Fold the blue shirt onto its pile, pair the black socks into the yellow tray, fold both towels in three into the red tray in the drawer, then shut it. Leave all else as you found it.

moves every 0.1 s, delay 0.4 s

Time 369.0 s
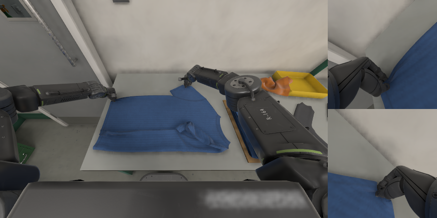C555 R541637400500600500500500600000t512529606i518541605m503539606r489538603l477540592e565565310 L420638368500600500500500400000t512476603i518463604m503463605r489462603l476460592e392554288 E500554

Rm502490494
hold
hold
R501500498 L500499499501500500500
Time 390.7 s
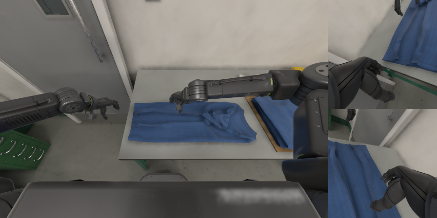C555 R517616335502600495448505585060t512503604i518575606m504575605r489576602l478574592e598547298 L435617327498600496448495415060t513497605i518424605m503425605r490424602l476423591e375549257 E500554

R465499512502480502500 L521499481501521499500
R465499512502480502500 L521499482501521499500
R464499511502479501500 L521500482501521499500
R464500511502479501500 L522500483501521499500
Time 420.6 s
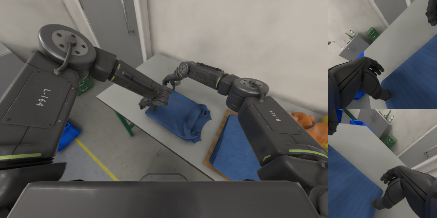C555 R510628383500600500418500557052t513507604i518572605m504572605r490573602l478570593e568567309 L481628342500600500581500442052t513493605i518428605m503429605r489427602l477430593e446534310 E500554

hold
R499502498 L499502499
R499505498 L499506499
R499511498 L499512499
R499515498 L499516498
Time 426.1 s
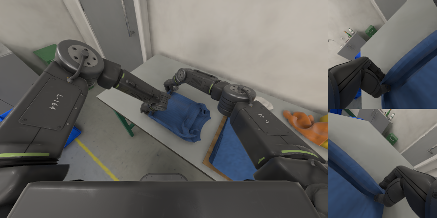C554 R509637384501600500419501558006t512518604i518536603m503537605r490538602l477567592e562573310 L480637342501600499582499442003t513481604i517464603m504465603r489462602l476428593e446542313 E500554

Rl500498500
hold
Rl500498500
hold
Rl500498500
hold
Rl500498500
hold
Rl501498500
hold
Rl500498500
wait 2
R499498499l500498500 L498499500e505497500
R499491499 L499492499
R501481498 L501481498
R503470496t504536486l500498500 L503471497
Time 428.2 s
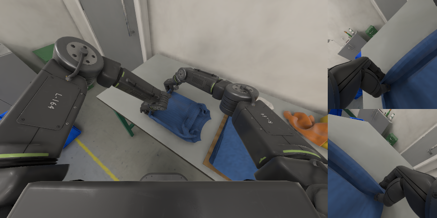C555 R509635382500600499419501558005t512519604i518537604m503537605r490538602l477558592e564571308 L480635341500600499582499442003t513480604i518464603m504465604r489462602l476427592e447539311 E500554

R506463495l500498500 L506463495e508466489
R507463494 L507464494e509467488
R508463493l500498500 L507464493e510467486
R508463493 L507464493e508470486
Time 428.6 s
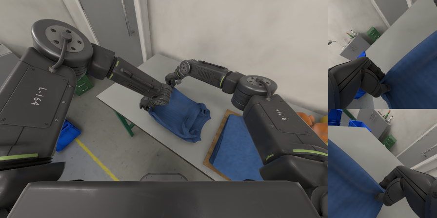C555 R511622381500600500419500558005t512520604i518538604m502538605r490538602l477556592e572563309 L482622340500600500582500442003t513479604i518464603m504464604r489462602l476427592e445531310 E500554

R508463493l500498500 L508464493e510469484
R508464493l500498500 L508464493e509471483
R508464492 L508464493e506475484
R509464492l500498499 L509464492e507475483
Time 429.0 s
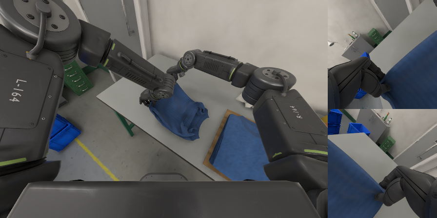C555 R513612380500600500419500558005t512520604i518538604m502538605r490538602l477554592e577556308 L484612339500600500582500442003t513479604i518464603m504464604r489462602l476427592e448519305 E500554

R509464491l500498499 L509464492e509475481
R509465492 L509465492e508477482
R508469492 L508470493e509480483
R506476494 L506476494e510483484
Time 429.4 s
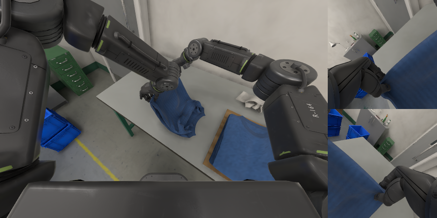C555 R516598377500600500419500558005t512520604i518538604m502538605r490538602l477552592e582550307 L487598336500600500582500442003t513479604i518464603m504464604r489462602l476427592e451508300 E500554

R504485496 L504486496e509489489
hold
hold
R499499499 L499499499
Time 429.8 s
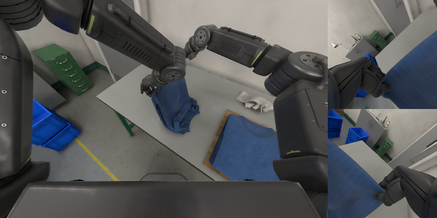C555 R519588375500600500419500558005t512520604i518538604m502538605r490538602l476550591e585544305 L490588334500600500582500442003t513479604i518463603m504464604r489462602l476427592e453500293 E500554

hold
hold
hold
R499497499 L499497499
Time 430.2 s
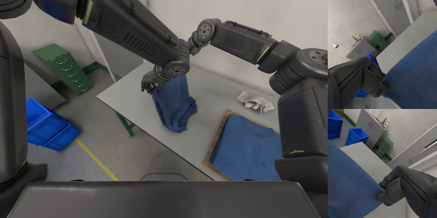C555 R520583374500600500419500558005t512520604i518538604m502538605r490538602l476550591e586543304 L491583333500600500582500442003t513479604i518463603m504464604r489462602l476427592e455497290 E500554

R499492499e498494501 L499492499e500494501
R499485499e498487501 L499485499e500487502
R499478498e498479501 L499479499e501480502
R499473498e498475501 L499473498e500476501
R499468498e498472501 L499468498e498473500
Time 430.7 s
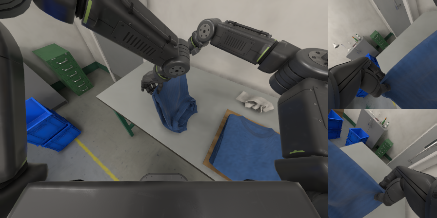C555 R520583374500600500419500558005t512520604i518538604m502538605r490538602l476550591e586542304 L491583333500600500582500442003t513479604i518463603m504464604r489462602l476427592e455496290 E500554

R499467499e498472501 L499467499e498472500
R499468499e498472501 L499468499e499472500
R499470499e498473501 L499470499e500473501
R500471499e498473501 L499471499e500474501
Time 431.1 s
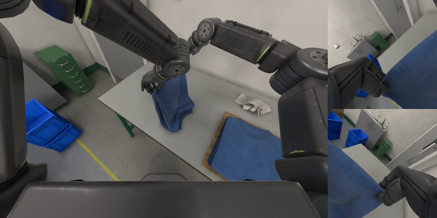C555 R520582374500600500419500558005t512520604i518538604m502538605r490538602l476550591e586543304 L491582333500600500582500442003t513479604i518463604m504464604r489462602l476427592e455497290 E500554

R500473498e498474501 L499473499e500475502
R499473498e498474501 L499473498e500475502
R499472498e498474501 L499473498e500475502
R499473499e498474501 L499474498e501475502
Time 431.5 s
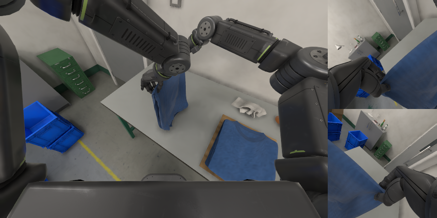C555 R520581374500600500419500558005t512520604i518538604m502538605r490538602l476550591e586543304 L491581333500600500582500442003t513479604i518463604m504464604r489462602l476427592e455497289 E500554

R499473499e498474501 L499474499e501475502
R499472499e498474501 L499472499e501474501
R499472498e498474501 L499472499e500474501
R499472498e498474501 L499471498e500475501
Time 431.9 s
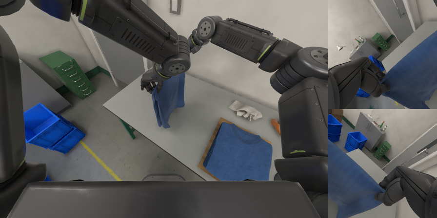C555 R520581374500600500419500558005t512520604i518538604m502538605r490538602l476550591e586543304 L491581333500600500582500442003t513479604i518463604m504464604r489462602l476427592e454497289 E500554

R499474498e498475501 L499474498e500476502
R499474499e498475501 L499474498e500476502
R500473499e498475501 L499474499e500476502
R500474499e498475501 L499474499e501476502
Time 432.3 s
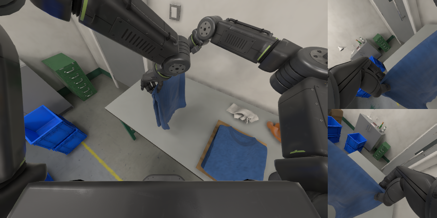C555 R520581374500600500419500558005t512520604i518538604m502538605r490538602l476550591e586542304 L491581333500600500582500442003t513479604i518463604m504464604r489462602l476427592e455496289 E500554

R499477498e499477501 L499478499e502477503
R499484498e498482501 L499484498e503482504
R499491498
L499496499
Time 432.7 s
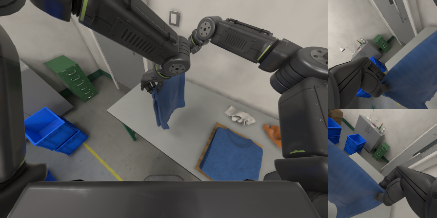C555 R520581374500600500419500558005t512520604i518538604m502538605r490538602l476550591e586543304 L491581333500600500582500442003t513479604i518463604m504464604r489462602l476427592e455497289 E500554

hold
hold
hold
hold
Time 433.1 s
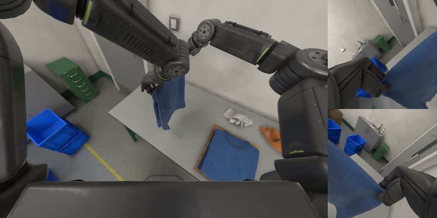C555 R520583374500600500419500558005t512520604i518538604m502538605r490538602l476550591e586543304 L491583333500600500582500442003t513479604i518463604m504464604r489462602l476427592e455497290 E500554

hold
hold
hold
hold
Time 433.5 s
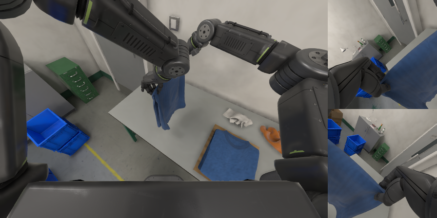C555 R520583374500600500419500558005t512520604i518538604m502538605r490538602l476550591e587543304 L491583333500600500582500442003t513479604i518463604m504464604r489462602l476427592e455497290 E500554

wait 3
B498497494
B493492483
B487487469
B481482456
B476477445
B473472437
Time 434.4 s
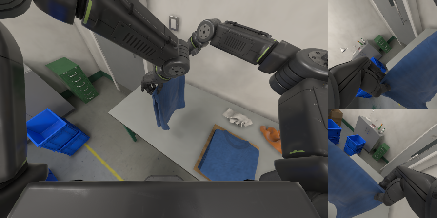C555 R520583374500600500419500558005t512520604i518538604m502538605r490538602l476550591e587543304 L491583333500600500582500442003t513479604i518463604m504464604r489462602l476427592e456496290 E500554

B470470430
B468469426
B467469424
Lt503467486 B467469425
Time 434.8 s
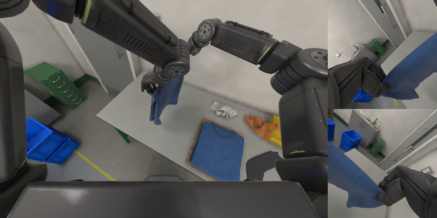C555 R521583373500600500419500558005t512520604i518538604m502538605r490538602l476550591e588542303 L492583332500600500582499442003t513479604i518463604m504464604r489462602l476427592e456496289 E500554

B469470429
B472473435
B476476444
B480480454
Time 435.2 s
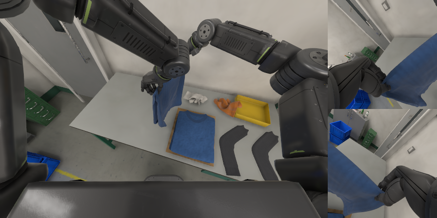C555 R520583374500600500419500558005t511520604i518538604m502538605r490539602l476550591e586542303 L491583333500600499582500442003t514479604i518463604m504464604r489462602l476427592e455496289 E500554

B485485466
B491491479
B497497491
hold
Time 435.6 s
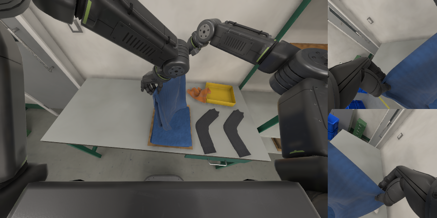C555 R520583374499600500419500558005t510520604i518537604m502538605r490539603l476550591e588543302 L491583333500600500582500442002t514479604i518463604m504464604r489462602l476427592e456496290 E500554

hold
hold
hold
hold
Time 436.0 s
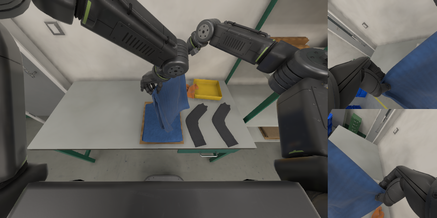C555 R519583375499600500419500558005t510520604i518537604m502538605r489539603l476550591e584543305 L490583334500600500582500442002t514479604i518463604m504464604r489462602l476427592e453497291 E500554

hold
hold
hold
hold
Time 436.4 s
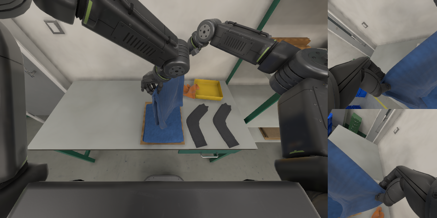C555 R520583374500600500418500558005t510520604i518537604m502538605r489539603l476550591e587542303 L491583333500600500582500442002t514479604i518463604m504464604r489462602l476427592e456496289 E500554

hold
R501499499500502500500 L498499502500502500500
R502499501500504500500 L496499506500504500500
R503500505500508500500 L492500513500508500500
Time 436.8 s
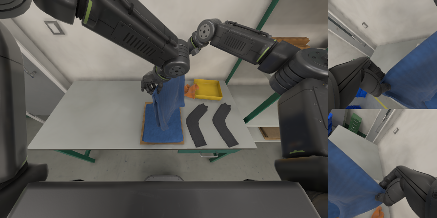C555 R520583374500600500419500558005t510520604i518537604m502538605r489539603l476550591e586543304 L491583333500600500582500442002t514479604i518463604m504464604r489462602l476427592e455497290 E500554

R503500508500510499500 L489501518500510500500
R503501509500512499500 L488501522501512500500
R504501508500512499500 L488501523501512500500
R504501508501513500500 L488501523501513500500e481510509
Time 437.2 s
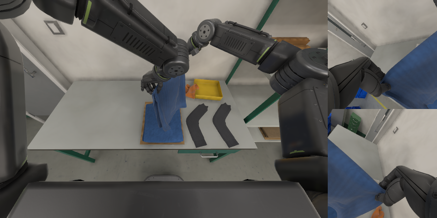C555 R521583375500600500420500559005t510520604i518537604m502538605r489539603l476550591e586542304 L491583334500600500581500441002t514479604i518463604m504464604r489462602l476427592e454497290 E500554

R504500507501513500500 L489501523500513500500e477514512
R504500508501513500500 L489501524500513499500e477515512
R503501508500512499500 L489501525500512499500e477517512
R503501508500512500500 L489501525501512500500e477519512
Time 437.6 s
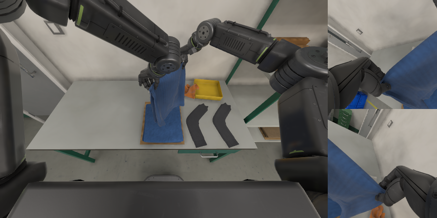C555 R522584378500600499428501569005t509520604i518537604m502538605r489539603l476550591e586542304 L488584341500600500573500431002t515479604i518463604m504464604r489462602l476427592e450498292 E500554

R503500507500512500500 L490501525501512500500
R503501506500513500500 L491501525501513500500
R502501506500513500500 L491501525500513500500
R502500506500513500500 L491501525500513500500e485517508
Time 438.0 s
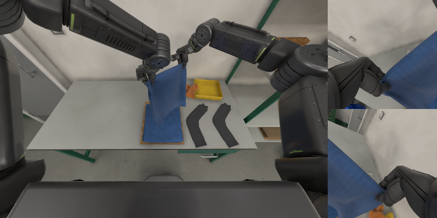C555 R524584381500600500439500579005t509520604i518537604m502538605r489539603l476550591e585541304 L484584350500600499562499421002t515478604i518463604m504464604r489462602l476427592e443503295 E500554

R502500506500512499500 L492501525501513499500e483522510
R501500506500512499500 L492501526501512499500e482526511
R501501506501513499500 L492501526501512499500e483527511
R500501506501513500500 L492501526500512500500
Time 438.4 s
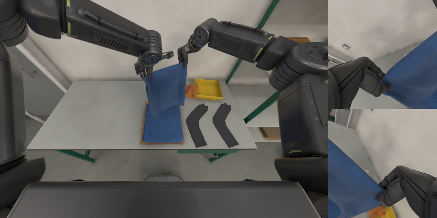C555 R525585383500600500449500586005t509520604i518537604m502538605r489539603l476550591e584539305 L482585358500600500551500414002t515478604i518463604m504464604r489462602l476427592e437508298 E500554

R501501505500513500500m502490494 L492501526500512500500
R501500505500512500500 L494500526501513500500
R500501505500512500500 L495501526501513500500
R499501505500513500500 L495500527501513499500
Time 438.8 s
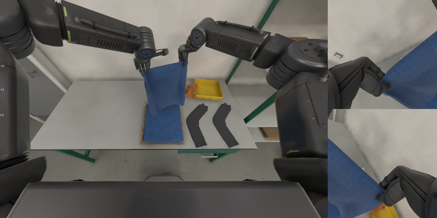C555 R526585386500600500464501593005t508520604i518537604m502538605r489540603l476550591e581538306 L479586368500600500536500407002t515478604i518463604m504464604r489462602l476427592e431515301 E500554

R499501505500513500500 L495501527501512499500
R498501505500513500500e484496503 L495501527501512499500
R498500505500512500500e484497503 L496501526501512500500
R498500503501510500500 L497500522501511500500
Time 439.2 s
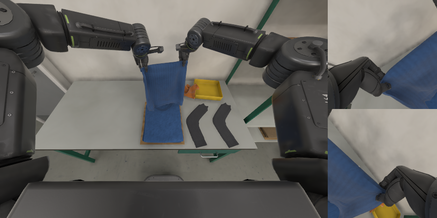C555 R526586388500600500476500597005t508520604i518537604m504539606r489540603l476550591e578538307 L477586376500600499524499403002t515478604i518462604m504464604r489462602l476427592e429521303 E500554

R499499502501508499500 L498500516501508500500
R500500500500505499500 L499500509500505500500
R500499499
hold
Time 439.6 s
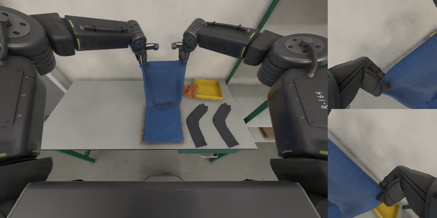C555 R525587391500600499493501600004t507521604i518537604m504539606r489540603l476550591e574536308 L475587387500600500508500400002t516478604i518462604m504464604r489462602l476427592e430526306 E500554

hold
hold
hold
hold
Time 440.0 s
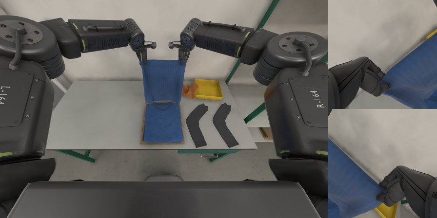C555 R525587392501600500500500600004t507521604i518537604m504539606r489540603l476550591e572536308 L475587392500600500501500400002t516478604i518462604m504464604r489462602l476427592e431530307 E500554

R501499498 L501498498
L502498498
R502499497
hold
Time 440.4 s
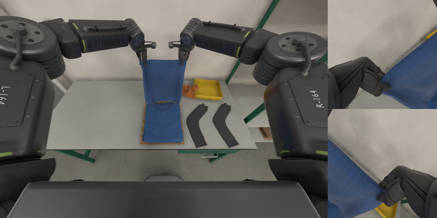C555 R525587392501600500500500600004t507521604i518537604m504539606r489540603l476550591e572536308 L475587392500600500500500400002t516478604i518462604m504464604r489462602l476427592e431530307 E500554

R501499498
hold
hold
hold
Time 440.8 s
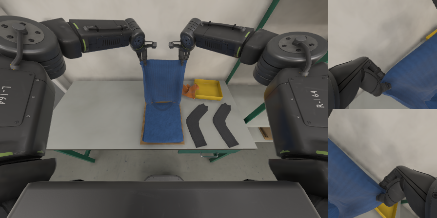C555 R525587392501600500500500600004t507521604i518537603m504539606r489540603l476550591e572536308 L475587392500600500500500400002t516478604i518462604m504464604r489462602l476427592e431530307 E500554

hold
hold
hold
hold
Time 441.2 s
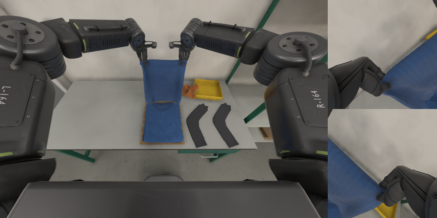C555 R525587392501600500500500600004t507521604i518537603m504539606r489540603l476550591e572536308 L475587392500600500500500400002t516478604i518462604m504464604r489462602l476427592e431530307 E500554

hold
hold
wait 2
R499500505503500501500 L499500505503500500500
R499502513506500501500 L498502512507500500500
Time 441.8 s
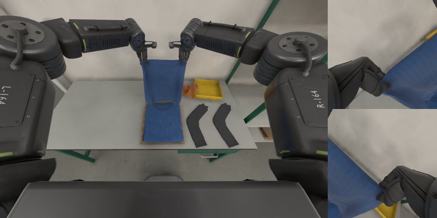C555 R525587392501600500500500600004t507521604i518537603m504539606r489540603l476550591e572536308 L475587392500600500500500400002t516478604i518462604m504464604r489462602l476427592e431530307 E500554

R498506522511500500500 L498506522511500500500
R498511528515500500500 L497511528515500500500
R497516528517500500500 L497515529517500500500
R498519525518500500500 L498520525518500500500
R499525518516500500500 L499525518515501500500
R499530512513500500500 L500529512513501500500
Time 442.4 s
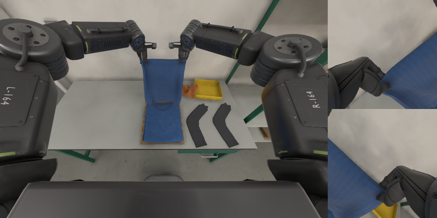C555 R525588396500600505500495600004t507521604i518537603m504539606r489540603l476550591e570538309 L475588396500600506500506400002t516478604i518462604m504464604r489462602l476427592e432532308 E500554

R500534507510500500500e490523503 L501534507510501500500
R500536503508500500500 L501535503508500500500
R500531494506500500500 L500532493506500500500
R500526483504500500500 L500526483504500500500
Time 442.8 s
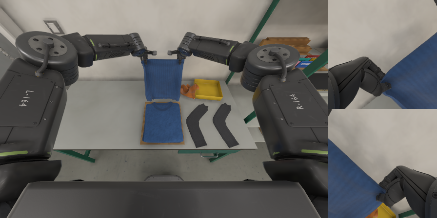C555 R524594406500597524500476597004t507521604i518537604m504539606r489541603l476550591e567544310 L474594406500597524501524403002t516477604i518462604m504464604r489462602l476427592e435538310 E500554

R501521470503500500500 L499520470503500500500
R501517460 L500517461503500500500
R500516457502500501500e527505493 L500516457
R500516457502500501500e522505494 L501516457502500500500
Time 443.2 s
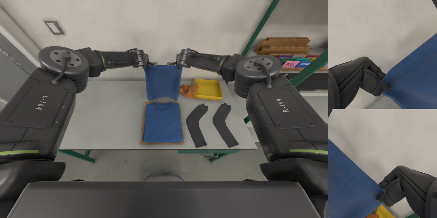C555 R524606408500594533500467594004t507521604i518537604m504539606r489541603l476550591e565551310 L474606408500594533500533406002t516477604i518462604m504464604r489462602l476427592e436546311 E500554

R500518460502500500500e520507493 L500517460502500500500
R500519462502500500500e516508494 L500518463502500499500
R500520464502500500500 L500520464502500500500
R501519465502500500500 L500519464502500500500e489512496
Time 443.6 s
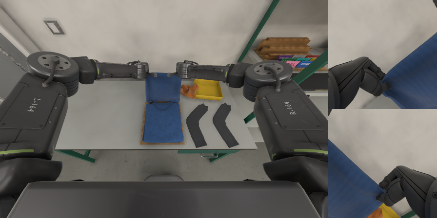C555 R524612398500593536500464593004t507521604i518537604m504539606r489541603l476550591e574553309 L474612398500593537500537407002t516477604i518462604m504464605r489462602l476427592e428547309 E500554

R501520464502500500500 L500520464502500500500e489511495
R501519464502500500500 L500520464502500500500e492512496
R500520465502500500500 L500520465502500500500e493515496
R500521466502500500500 L500521466502500500500e493514496
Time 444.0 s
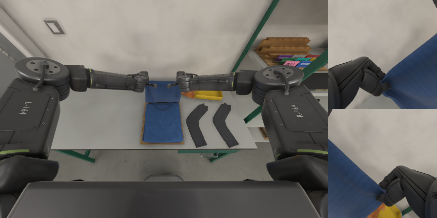C555 R524619385500592539500461592004t507521604i518537604m504539606r489541603l476550591e581555307 L474619386500592539500539408002t516477604i518462604m504464605r489462602l476427592e421550307 E500554

R500522466502500500500 L500522466502500500500
R500521467502500500500 L500522467502500500500e493523494
R500522467503500500500 L500522467502500500500e490528491
R500523468 L500523468502500500500e492528491
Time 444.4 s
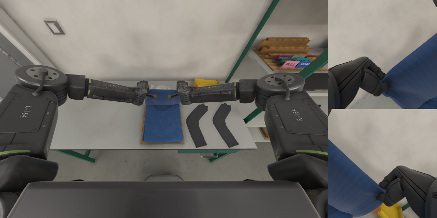C555 R525626374500591541500459591004t507521604i518537604m504539606r489541603l476550591e585560305 L474626374500591542500542409002t516477604i518462604m504464605r489462602l476427592e417554305 E500554

R500525469503500500500 L500525468502500500500e495529491
R500526469 L500526470503500500500e494533488
R500527470503500500500 L500527470503500500500e493538484
R500527470e503532487 L500527471503500500500e492542479
